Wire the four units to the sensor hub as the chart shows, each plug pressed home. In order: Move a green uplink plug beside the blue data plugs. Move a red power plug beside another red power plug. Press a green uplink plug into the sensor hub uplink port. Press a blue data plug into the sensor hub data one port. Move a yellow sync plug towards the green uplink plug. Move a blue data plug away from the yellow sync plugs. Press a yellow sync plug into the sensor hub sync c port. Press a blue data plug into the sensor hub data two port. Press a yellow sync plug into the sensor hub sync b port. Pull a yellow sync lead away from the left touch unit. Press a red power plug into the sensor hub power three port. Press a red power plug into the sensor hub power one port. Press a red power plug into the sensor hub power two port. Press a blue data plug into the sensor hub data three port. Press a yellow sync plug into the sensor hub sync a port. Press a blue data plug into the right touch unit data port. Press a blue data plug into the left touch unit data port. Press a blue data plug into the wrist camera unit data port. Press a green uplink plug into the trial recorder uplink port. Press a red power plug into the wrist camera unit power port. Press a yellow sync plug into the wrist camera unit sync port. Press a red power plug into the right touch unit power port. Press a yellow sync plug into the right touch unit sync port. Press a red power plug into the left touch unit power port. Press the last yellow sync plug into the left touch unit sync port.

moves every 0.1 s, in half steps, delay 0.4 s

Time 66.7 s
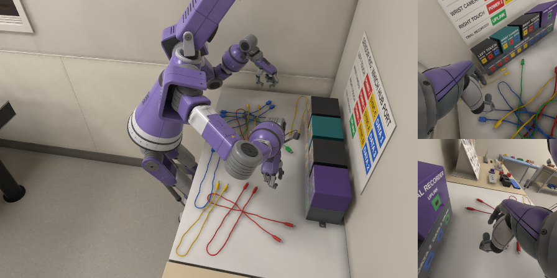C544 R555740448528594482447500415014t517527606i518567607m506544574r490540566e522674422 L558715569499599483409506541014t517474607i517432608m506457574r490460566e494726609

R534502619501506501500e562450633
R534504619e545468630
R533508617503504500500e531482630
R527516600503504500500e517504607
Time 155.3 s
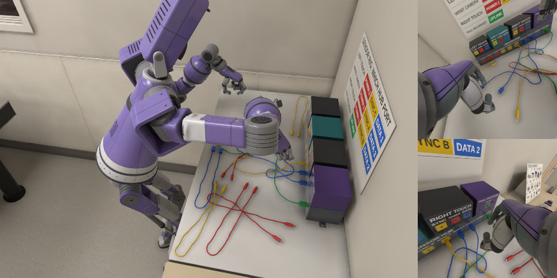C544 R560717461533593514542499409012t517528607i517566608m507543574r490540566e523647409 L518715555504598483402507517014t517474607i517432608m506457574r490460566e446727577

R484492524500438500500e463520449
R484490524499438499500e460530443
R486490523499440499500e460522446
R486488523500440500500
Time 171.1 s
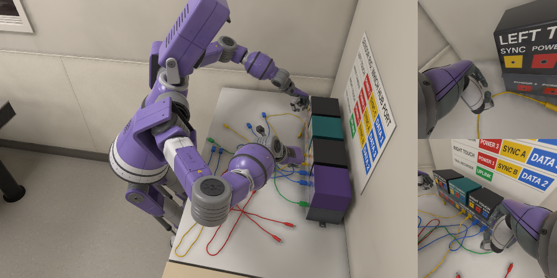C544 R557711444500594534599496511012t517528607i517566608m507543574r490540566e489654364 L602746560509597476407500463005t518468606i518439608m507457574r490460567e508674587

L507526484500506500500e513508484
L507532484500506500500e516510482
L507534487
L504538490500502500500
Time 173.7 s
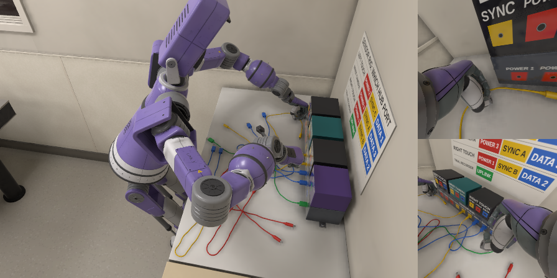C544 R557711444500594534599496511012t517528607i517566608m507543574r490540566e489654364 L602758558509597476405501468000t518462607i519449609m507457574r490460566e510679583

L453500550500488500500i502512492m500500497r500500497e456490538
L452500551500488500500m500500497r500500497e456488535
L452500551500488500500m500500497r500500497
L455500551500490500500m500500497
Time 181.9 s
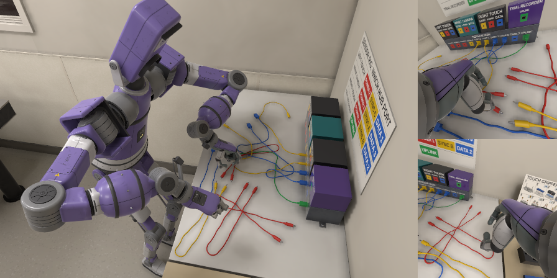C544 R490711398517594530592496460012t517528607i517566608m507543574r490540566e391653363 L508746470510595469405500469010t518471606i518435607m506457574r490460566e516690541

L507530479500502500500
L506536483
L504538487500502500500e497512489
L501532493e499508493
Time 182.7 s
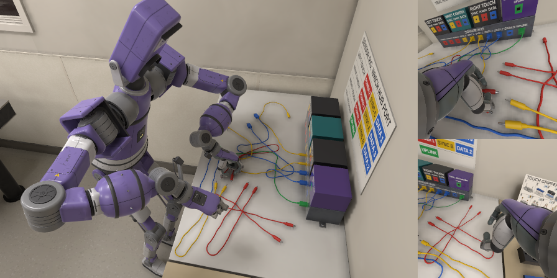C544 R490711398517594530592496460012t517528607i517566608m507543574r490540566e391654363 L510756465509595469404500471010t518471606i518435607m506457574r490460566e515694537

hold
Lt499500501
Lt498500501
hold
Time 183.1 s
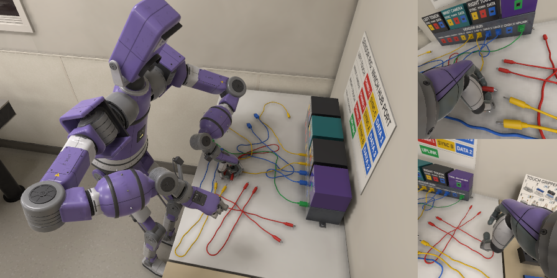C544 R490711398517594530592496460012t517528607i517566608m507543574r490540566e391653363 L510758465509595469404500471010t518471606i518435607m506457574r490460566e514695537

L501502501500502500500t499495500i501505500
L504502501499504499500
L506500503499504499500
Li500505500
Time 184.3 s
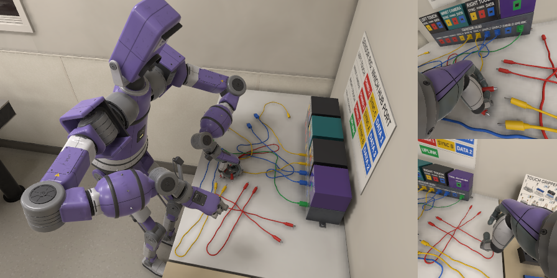C544 R490711398517594530592496460012t517528607i517566608m507543574r490540566e391654363 L511758465508594468404500473001t518466605i519443606m506457573r490460565e514695538

L565426551499464504500t502479486i504519487m500500497r500500497e504456549
L582452568497458503500m500500497e496460564
L593478576494456503500m500500497r500499497e486468571
L598490578494458503500m500500497e482474566
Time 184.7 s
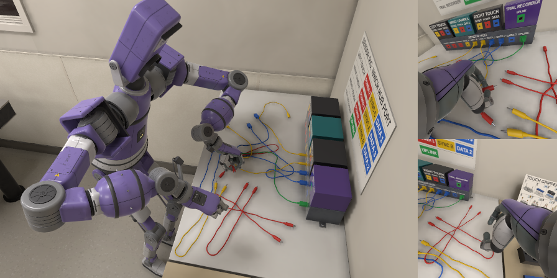C544 R490711398517594530592496460012t517528607i517566608m507543574r490540566e391654363 L515743468510594468407498465000t519464606i519444607m506457568r490460561e517687541

L598496578496458501500e482478558
L599498579496458501500m500499498r500499499e483480545
L598500578496458501500e485484538
L598502578494458500500e487488527
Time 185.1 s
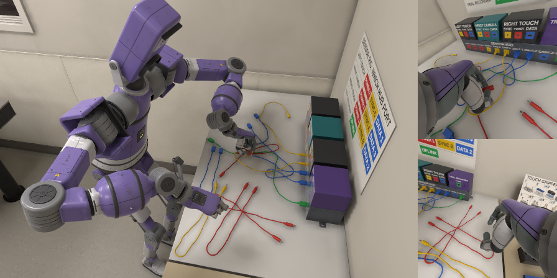C544 R490711398517594530592496460012t517528607i517566608m507543574r490540566e391654363 L531736481517594469419495441000t519464606i519444607m506457565r490459558e516681552

L598508575494460500500m500499500r500499499e493494516
L602516573494458500500e500500503
L599528562496462499500e507510484
L596540548496466499500e513516470
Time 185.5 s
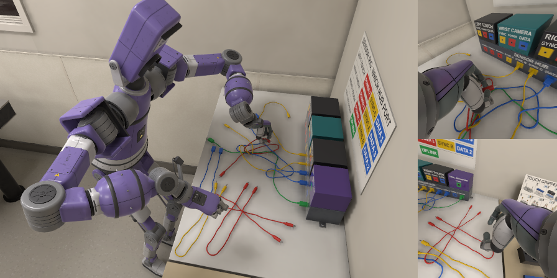C544 R490711398517594530592496460012t517528607i517566608m507543574r490540566e391653363 L552736497524593472440491420000t519464606i519444607m506456563r490458557e512677562

L581550532496472499500e515520459
L564554518499480499500
L544546507500488497500
L524534499
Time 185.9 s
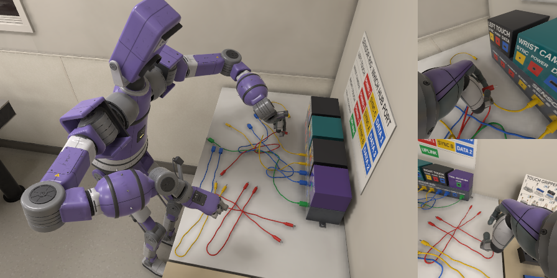C544 R490710398517594530592496460012t517528607i517566608m507543574r490540566e391654363 L573740511531592476466487407000t519464606i519444607m506455563r490457556e512677563

L513520496500498497500
hold
hold
hold
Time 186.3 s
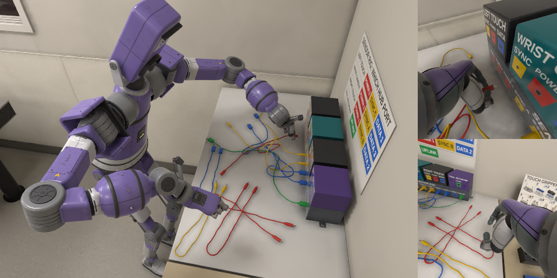C544 R490711398517594530592496460012t517528607i517566608m507543574r490540566e391653363 L586751515535591479478486403000t519464606i519444607m506455563r490457556e515682553

hold
hold
hold
L508500500501498504500
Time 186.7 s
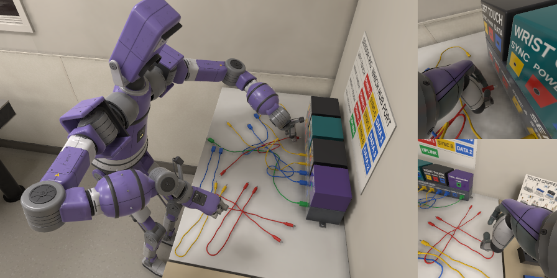C544 R490711398517594530592496460012t517528607i517566608m507543574r490540566e391653363 L586752515535591479478486403000t519464606i519444607m506455563r490457556e515683552

L516500499501496510500
L518500496503494511500
L518500496503494511500
L514500497
L510500499
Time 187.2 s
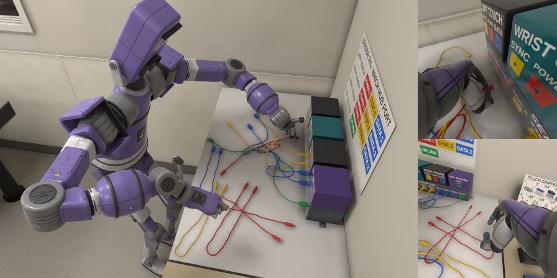C544 R490711398517594530592496460012t517528607i517566608m507543574r490540566e391653363 L587752515535592479479486403000t519464606i519444607m506455563r490457556e515683552

L507500499
L508498497
L508500497500498500500
L510500499500494500500
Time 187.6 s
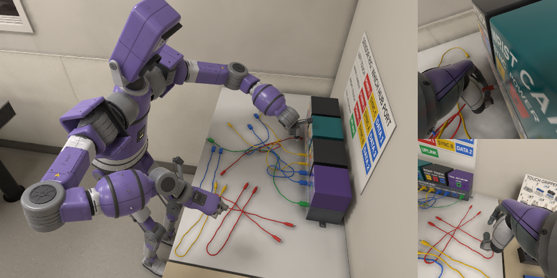C544 R490711398517594530592496460012t517528607i517566608m507543574r490540566e391653363 L590752514528594482484486402000t519464606i519444607m506455563r490457556e517683544

hold
hold
hold
L500500500
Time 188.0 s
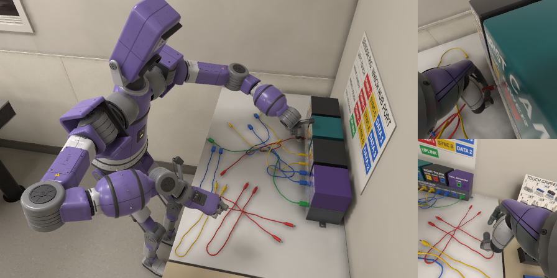C544 R490711398517594530592496460012t517528607i517566608m507543574r490540566e391653363 L591752514528594482484486402000t518464606i519444607m506455563r490457556e518684543

L494500500
L490500501500502500500
L487502504500506500500
L490500504
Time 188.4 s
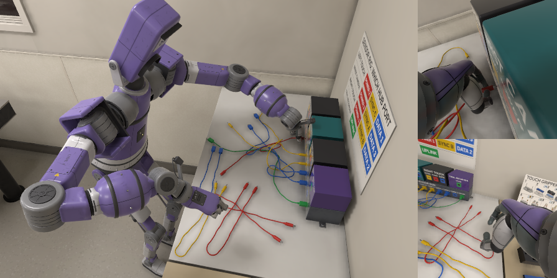C544 R489711398517594530592496460012t517528607i517566608m507543574r490540566e391653363 L592752514529594483486486402000t517464605i519444607m506455563r490457556e518684542

hold
hold
hold
hold
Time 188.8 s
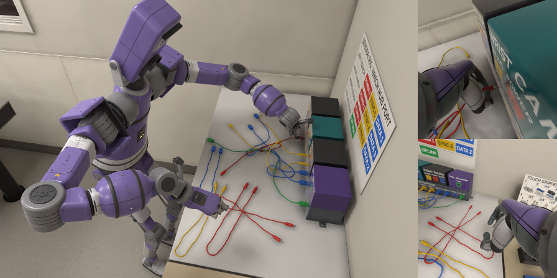C544 R490711398517594530592496460012t517528607i517566608m507543574r490540566e391653363 L590752514529594482483486402000t518464606i519444607m506455563r490457556e517684546

hold
L501498499500502497500
L503498497499504493500
L504498499499504493500
L506498500
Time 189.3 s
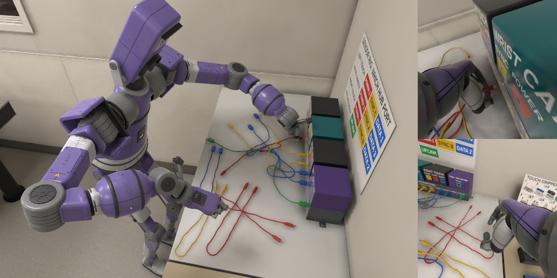C544 R490711398517594530592496460012t517528607i517566608m507543574r490540566e391653363 L590752514529594482483486402000t518464606i519444607m506455563r490457556e517684546

L508500497
L510500496
L508500497500496500500
L508498500500492500500
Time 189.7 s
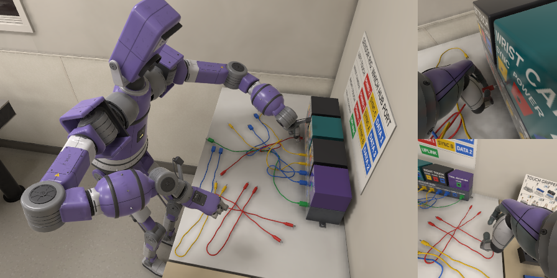C544 R490711398517594530592496460012t517528607i517566608m507543574r490540566e391653363 L590751514532593480481486403000t518464606i519444607m506455563r490457556e517684547

hold
hold
hold
hold
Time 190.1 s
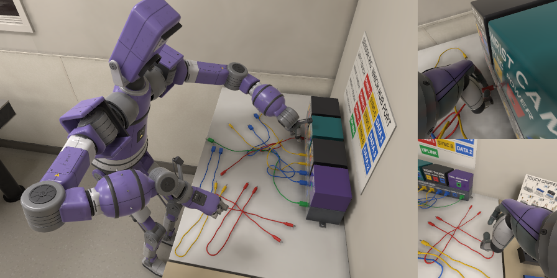C544 R489711398517594530592496460012t517528607i517566608m507543574r490540566e391653363 L592751513532593481483486402000t518464606i519444607m506455563r490457556e517684544

L500500500
L494500500
L490500501500504500500
L487500504500506500500
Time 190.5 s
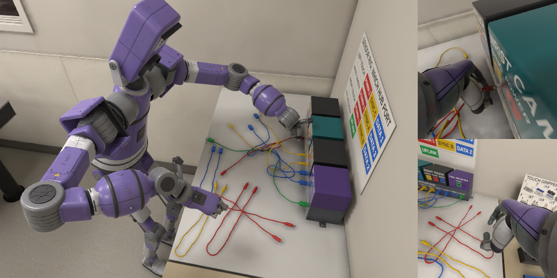C544 R489711398517594530592496460012t517528607i517566608m507543574r490540566e391653363 L592751514532593482484486402000t517464606i519444607m506455563r490457556e517684544

L490500504500506500500
hold
hold
hold
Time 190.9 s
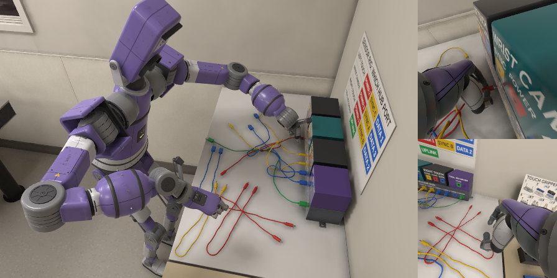C544 R490711398517594530592496460012t517528607i517566608m507543574r490540566e391653363 L591751513532593481482486403000t518464606i519444607m506455563r490457556e517684546

hold
L501504501500494503500
L504506501500492503500
L506506500501494501500
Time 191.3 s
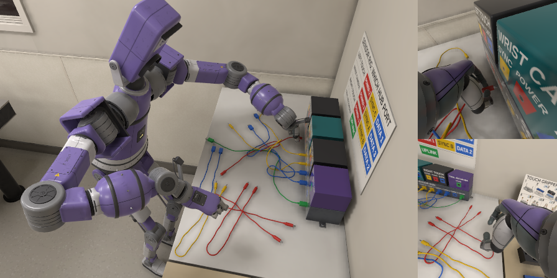C544 R490711398517594530592496460012t517528607i517566608m507543574r490540566e391653363 L590751514532593480480486403000t518464606i519444607m506455563r490457556e516684548

L507502499
L507500499
L508500497e504494490
L510500499500496500500
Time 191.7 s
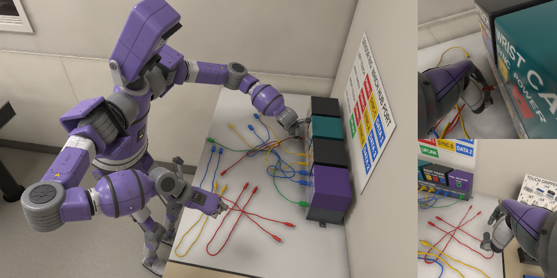C544 R490711398517594530592496460012t517528607i517566608m507543574r490540566e391653363 L590752514531593482484486402000t518464606i519444607m506455563r490457556e517684546

L510498499
L507498499499496499500
hold
hold
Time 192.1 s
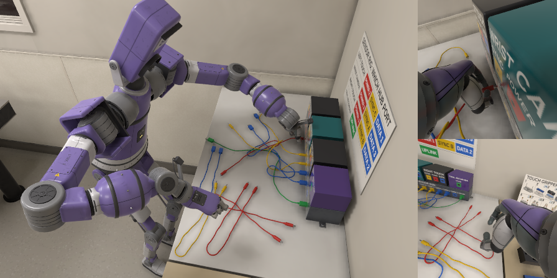C544 R490711398517594530592496460012t517528607i517566608m507543574r490540566e391653363 L592752514532593482485486402000t518464606i519444607m506455563r490457556e517684544

L508496497500496500500
L513494496500494500500
L517494494500494500500
L520496494
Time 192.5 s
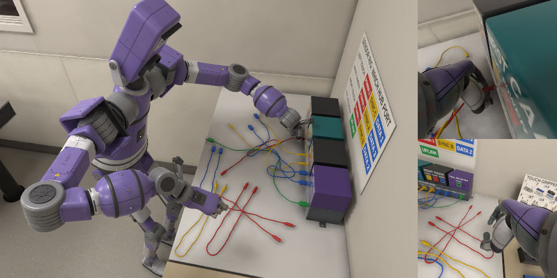C544 R489711398517594530592496460012t517528607i517566608m507543574r490540566e391653363 L592752514532593483487486402000t518464606i519444607m506455563r490457556e518684542

L521496493
L521496493
hold
hold
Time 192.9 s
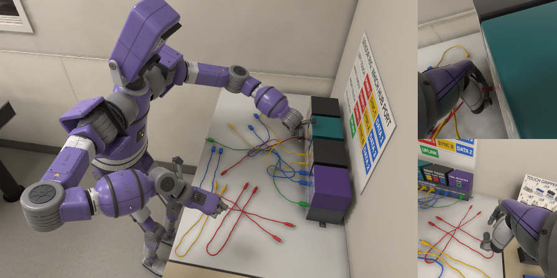C544 R489710398517594530592496460012t517528607i517566608m507543574r490540566e391653363 L593752514532593484491486401000t516464606i519444607m506455563r490457556e518684540

hold
hold
hold
L504496496t503489494i502511494
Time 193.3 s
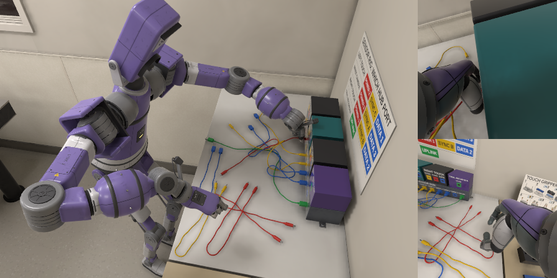C544 R489710398517594530592496460012t517528607i517566608m507543574r490540566e391653363 L595752513532593484491486401000t514463605i519444607m506455563r490457556e519684537

L497496500t501500500i500501500
L496498499t500501500i500499500
L497498500500500500500t499502500i500499500
L496492499t499502499i500499499
L494484500501500499500t499503500i500498499
L483468503504500496500t501504500i499495499m500501504r500501504
